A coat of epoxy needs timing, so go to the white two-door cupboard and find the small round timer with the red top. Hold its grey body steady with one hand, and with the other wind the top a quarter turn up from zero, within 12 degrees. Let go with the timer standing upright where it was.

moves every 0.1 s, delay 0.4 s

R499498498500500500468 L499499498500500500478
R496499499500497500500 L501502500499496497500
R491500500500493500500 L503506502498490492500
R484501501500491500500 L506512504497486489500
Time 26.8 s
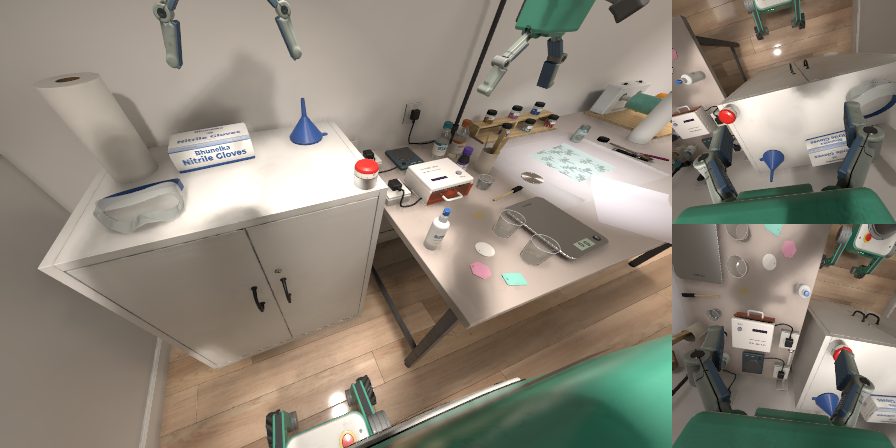C547 R581533367500600500405500469116e546459291 L471516336500600500405500469116e438462257

R478502502500490500500 L508518506497485488500
R476503502501490500500 L510521508497486488500
R476504503501490500500 L511521508496486488500
R476504502500490500500 L511521508496485488500
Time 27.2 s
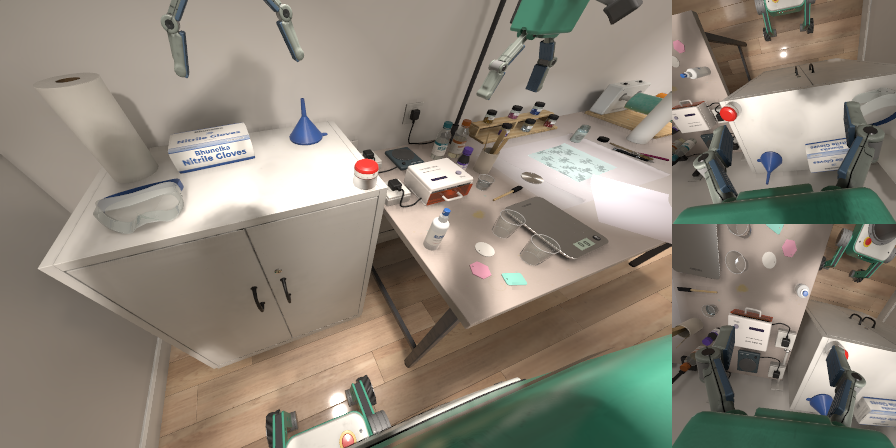C547 R578533367500600500407500463090e546459291 L472518337507600498408506460115e437463258

R475504502500490500500 L511521508497485488500
R475504502500490500500e491506504 L511520508497485488500
R476504503500490500500e491506505 L511520508497485488500
R476504503500490500500e493506505 L511521508497485488500
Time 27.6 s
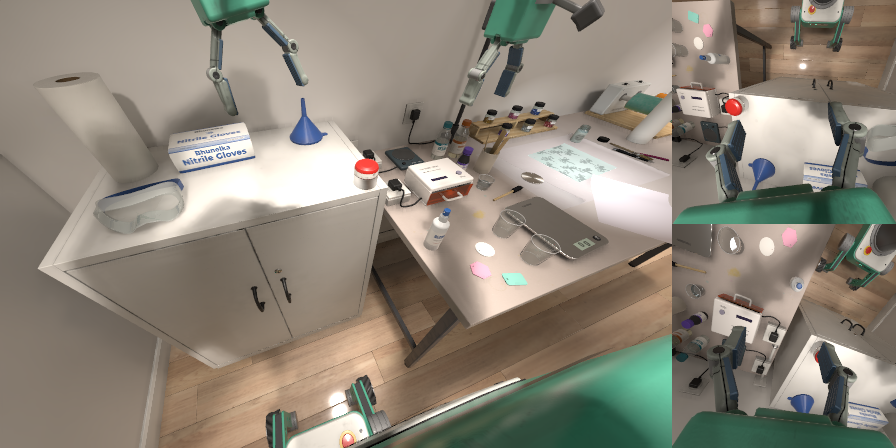C547 R568536369500600500414500450084e543460290 L477527341525597496421518441094e433466263

R476505503500490500500e494505505 L511521509497485488500
R476506502500490500500e498504505 L511520508497486488500
R476505502500490501500e504501505 L511519508497486488500
R477505502501490501500e504501506 L511520508497485488500
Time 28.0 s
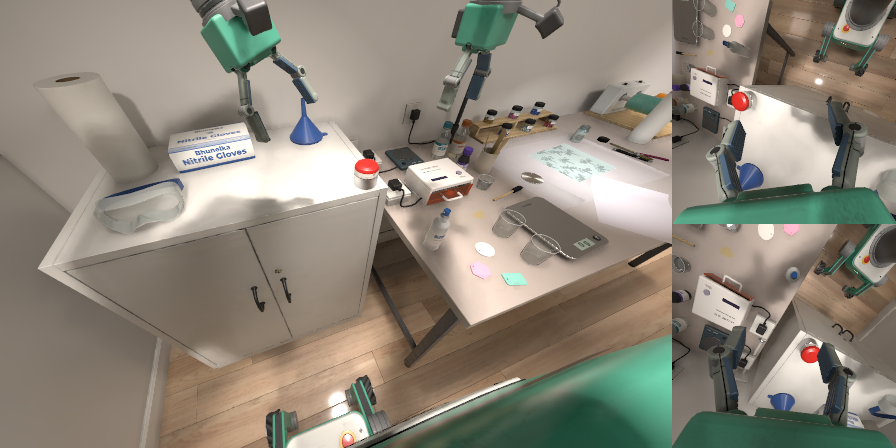C547 R558538371500600500422500437084e539461290 L482537345542591499441527424094e430470267

R477506502501490500500e499504506 L511520509497485488500
R476507502500490500500 L511520509497485488500
R476508502500490500500 L511521509497485488500
R477508503500490500500e503504510 L511519509497485488500
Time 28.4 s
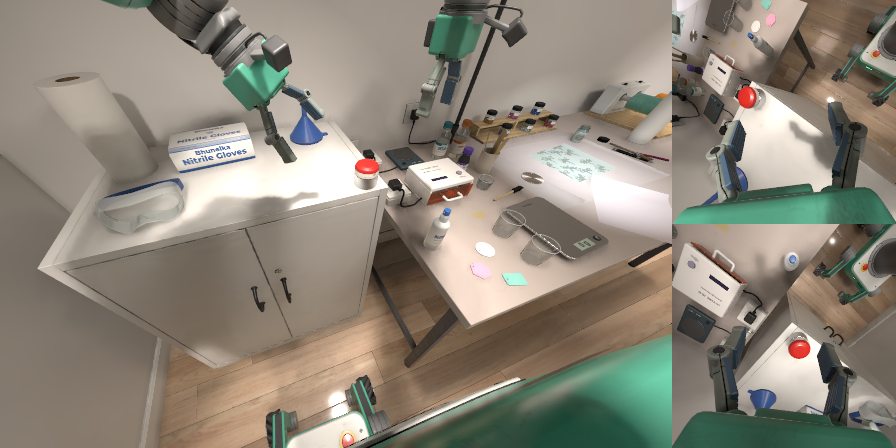C547 R548541372500600500432500426084e539462291 L487546349557582505464531412094e425475271

R478509502500490500500e505504511 L511519508497485488500
R479509502500490501500 L511519509497485488500
R478510502500490501500 L511520509497486488500
R478511502501490500500 L511520510497486488500
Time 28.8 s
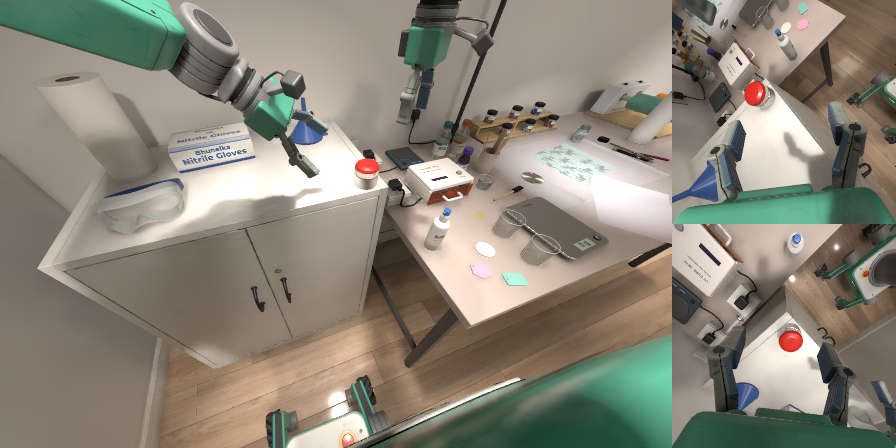C547 R538545374501600500444500417084e537464292 L493556354568571515490530405094e421481275

R480513502501490500500 L511519510497485488500
R481514501500490500500 L512519509497485488500
R483516501500490500500 L512518509497485488500
R487517501500490500500e503509514 L512517509497485488500
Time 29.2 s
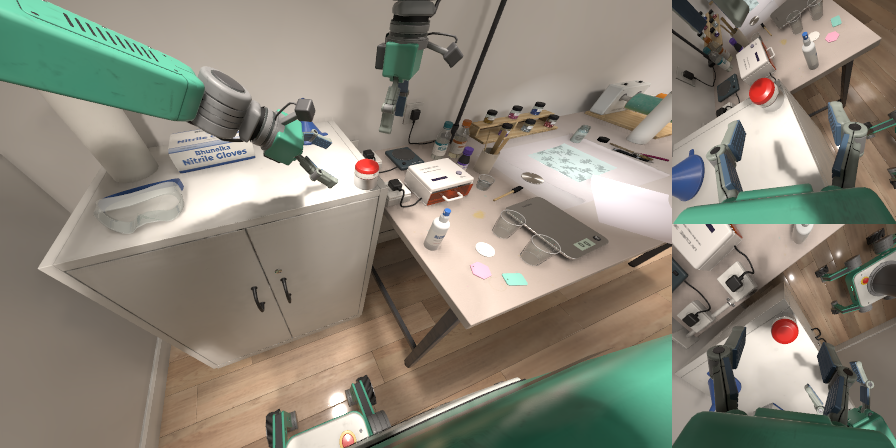C547 R529550375500600500457500410084e538465295 L498565358575560527515524404094e415490281

R491516500500490500500e508507514 L510515508496485488500
R495513499501490500500 L509511506497486488500
R497510498501490500500 L507507505497486488500
R499505498500492500500 L502503502498489491500
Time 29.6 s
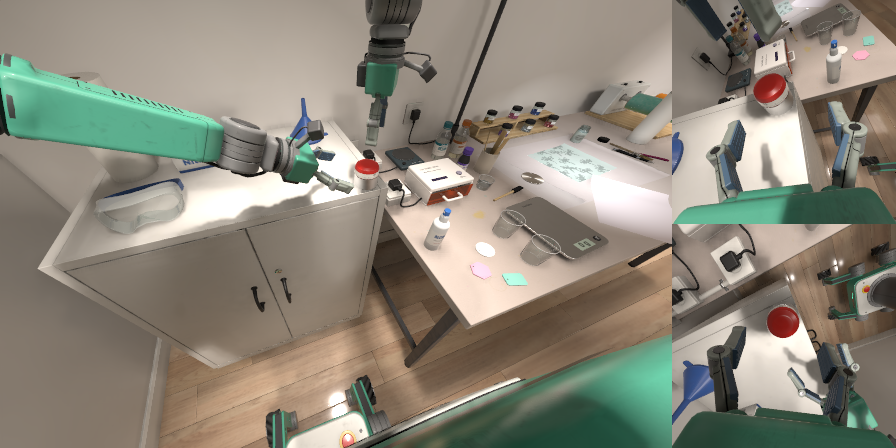C547 R522557377501600500472500404084e535469298 L503574363577548542540515409094e409505287

R500501499
L500498499
L501498499500500500500
hold
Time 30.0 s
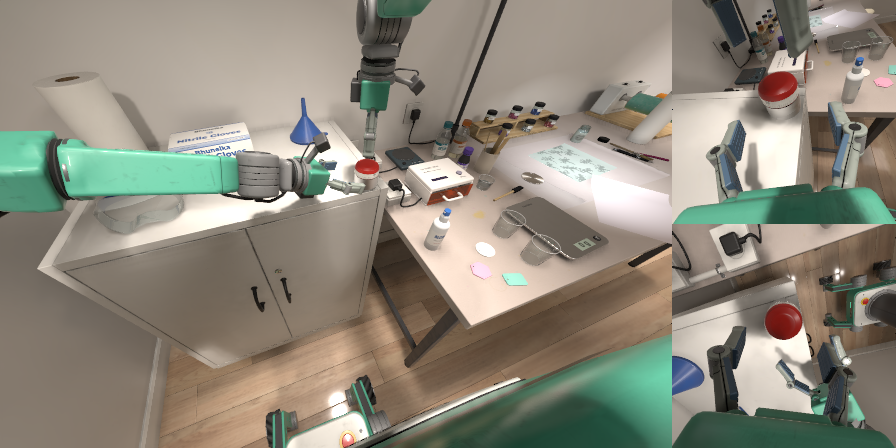C547 R520563377501600500486500401084e538470302 L507579366574538555559501419094e402528289

hold
hold
L499498498
R500497497 L499497497
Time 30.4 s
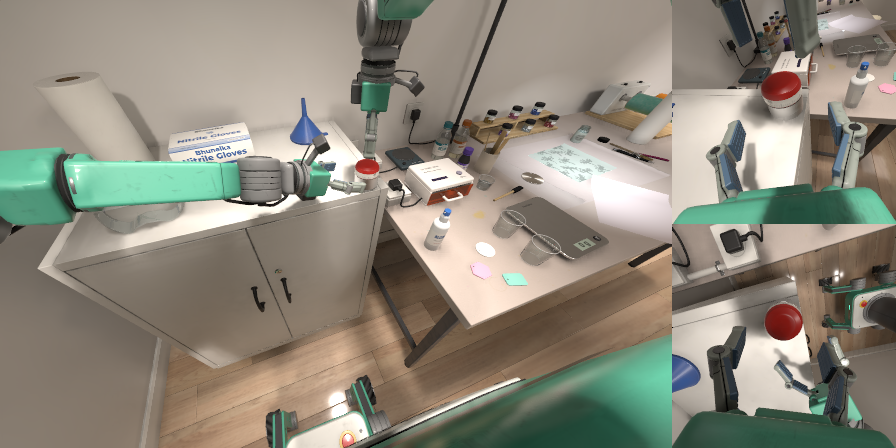C547 R520563377500600500488500401084e538470302 L507579367573537557561500421094e400534289

hold
R499497498
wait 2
R500503499 L509504505
R501507499 L518510512
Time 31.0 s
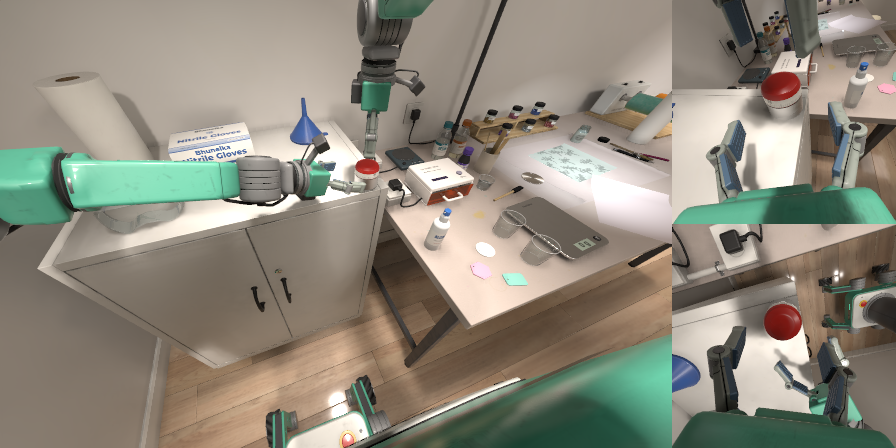C547 R520563376500600500488500401084e538470302 L507579366573537557561500421094e400533289

R501511500500500501500 L523514516
R501513500 L522513517501499499500
R501514500 L520510514
R501514499 L515507511
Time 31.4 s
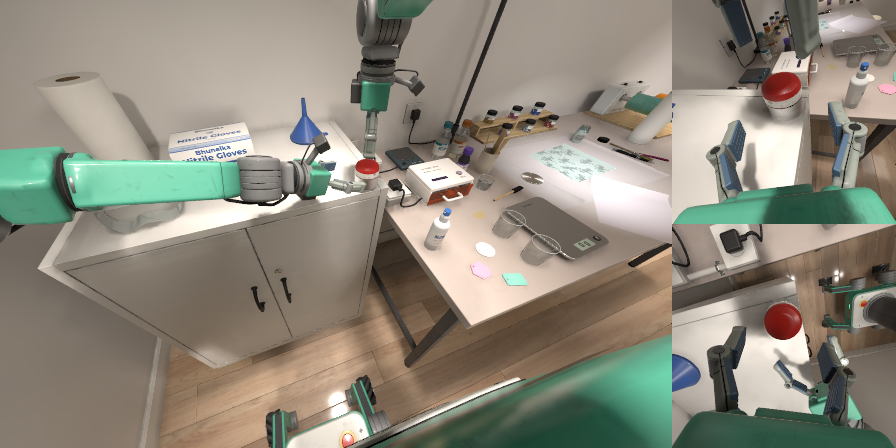C547 R520564377501600500488500401084e538470302 L508579368573537557561500421094e402534290

R500514499 L510503507
R499513498 L506501503500500500460
R499510498 L502500501500500500460
R499508498 L500498499500500500460
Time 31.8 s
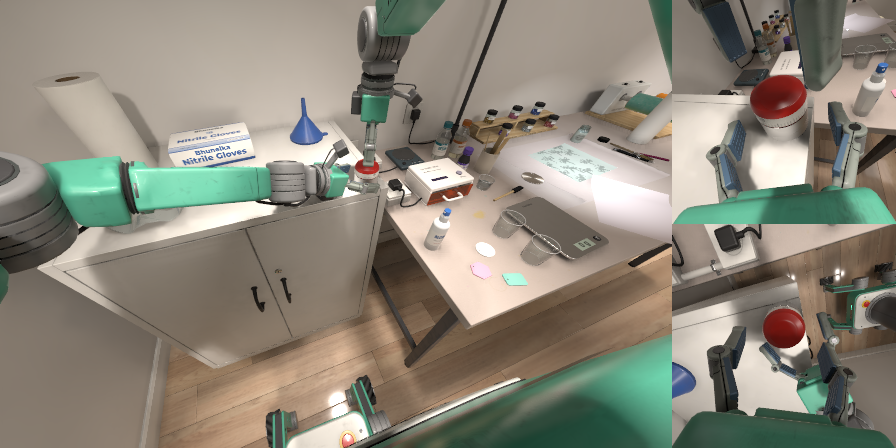C547 R520570377500600500488500401084e538472305 L517585375574536557561500421094e414539293

R499505499 L499498498
R499503499 L499498498500500500460
L499499498500500500460
L499498498500500500490
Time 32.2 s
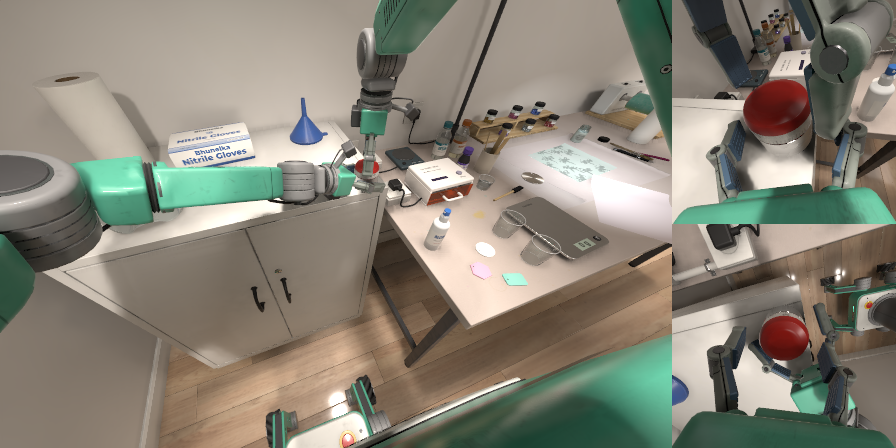C547 R520576377500600500488500401084e538475307 L520587377574536557561500421094e419540294

R500499498500500500460 L499498498500500500490
R500499498500500500460 L499498499500500500490
R500499498500500500460
hold
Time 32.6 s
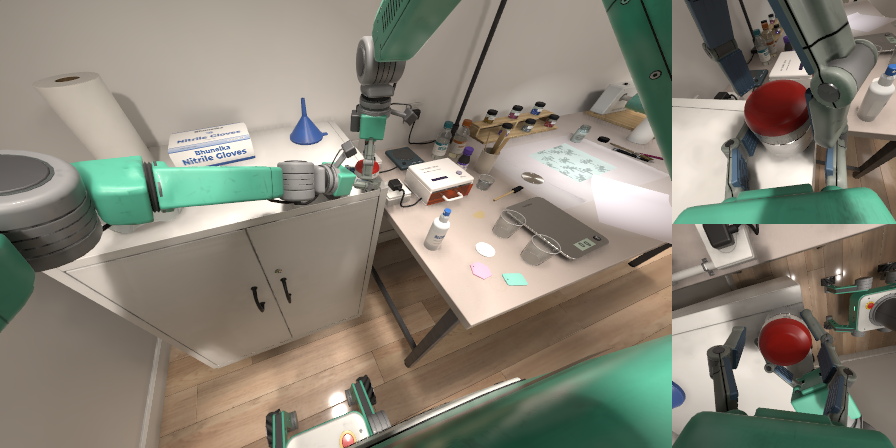C547 R520578377500600500488500401084e538476308 L520587377574536557561500421060e419540294

R499498499501500500460
R499498499501500500490 L500498498
R499498499501500500490
R499498499500500500490
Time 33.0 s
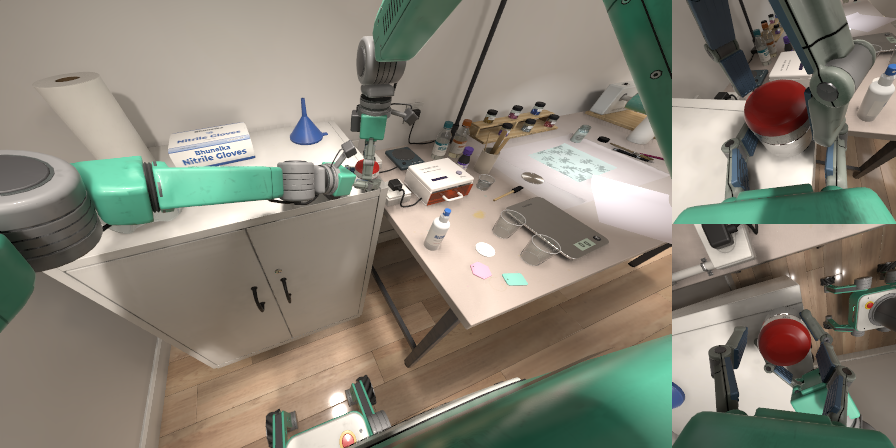C547 R520578377499600499488499401073e538476308 L520587377574536557561500421060e418540294

hold
hold
hold
hold
